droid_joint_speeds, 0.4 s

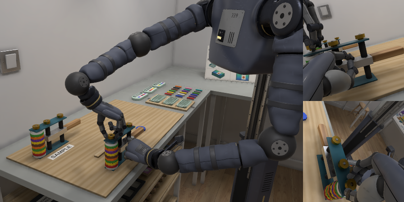R joints 67 -1 -87 37 95 -103 -142, 505 -38 995, 0 0 -100, -100 -4 0, 18, tips 16 30 124, 24 62 125, 7 64 125, -10 40 65, -21 39 58. L joints 3 12 -34 75 103 -33 -75, 415 -58 893, 3 -69 -73, -64 54 -54, 0, tips 33 -78 94, 29 -110 121, 6 -40 64, -10 -37 59, -22 -38 54. Torso joints 910. Camera 623 767 1423, -29 -89 -35, -96 29 4

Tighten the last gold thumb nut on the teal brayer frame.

[-0.19, 0.71, 0.28, 0.90, 0.32, 0.93, 1.79, 0.97, 0.000, 0.003, -0.002, -0.001, -0.003, -0.002, 0.001, -0.004, -0.003, 0.000, 0.000, -0.006, -0.001, 0.000, -0.003, 0.00, 0.01, 0.00, 0.01, 0.00, 0.00, 0.01, 1.00, 0.000, 0.000, 0.000, 0.000, 0.000, 0.000, 0.000, 0.000, 0.000, 0.000, 0.000, 0.000, 0.000, 0.000, 0.000, -0.002]
